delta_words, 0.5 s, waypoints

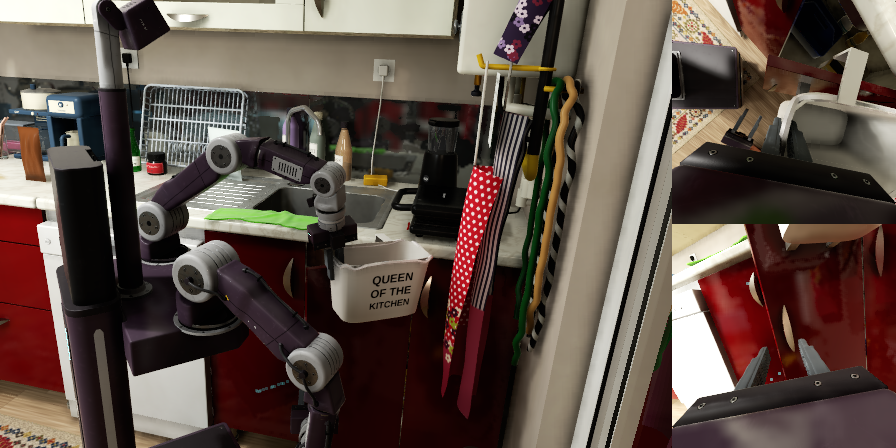R -24 833 1117, -3 0 100, 100 0 3, 49. L 18 536 1180, 10 97 21, 93 -16 33, 12. Camera 1412, 1 32 95, 100 -4 0

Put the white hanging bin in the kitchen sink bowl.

L left 53 up 113 near 7 cw 5 tipright 1 close 12
